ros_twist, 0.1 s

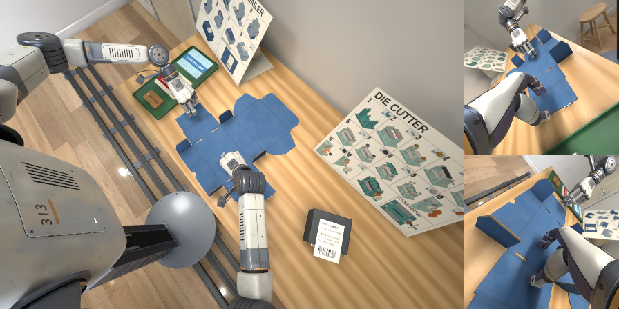R 431 -55 17, 14 3 -99, -2 100 2, 67, tips 14 -5 123, 23 74 124, 6 80 125, -10 40 66, -21 39 60. L 449 259 41, -1 -15 -99, 5 99 -15, 41, tips 15 -19 124, 24 -75 125, 6 -75 125, -10 -40 66, -21 -39 60. Base. Camera 345 -237 798, 15 28 -95, 77 -63 -7

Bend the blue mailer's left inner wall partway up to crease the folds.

right_twist: {linear: {x: -0.009, y: 0.001, z: 0.005}, angular: {x: 0.00, y: 0.00, z: 0.00}}
right_gripper: {position: 0.070}
right_thumb: {thumb_x: -0.001, thumb_y: 0.037, thumb_z: 0.006}
right_index: {index_x: -0.002, index_y: 0.012, index_z: 0.006}
right_middle: {middle_x: 0.000, middle_y: 0.000, middle_z: 0.000}
right_ring: {ring_x: 0.000, ring_y: 0.000, ring_z: 0.000}
right_little: {little_x: 0.000, little_y: 0.000, little_z: 0.000}
left_twist: {linear: {x: -0.004, y: -0.011, z: -0.058}, angular: {x: 0.00, y: 0.00, z: 0.00}}
left_gripper: {position: 0.041}
left_thumb: {thumb_x: 0.000, thumb_y: 0.000, thumb_z: 0.000}
left_index: {index_x: 0.000, index_y: 0.000, index_z: 0.000}
left_middle: {middle_x: 0.000, middle_y: 0.000, middle_z: 0.000}
left_ring: {ring_x: 0.000, ring_y: 0.000, ring_z: 0.000}
left_little: {little_x: 0.000, little_y: 0.000, little_z: 0.000}
cmd_vel: {linear: {x: 0.000, y: 0.000}, angular: {z: 0.00}}
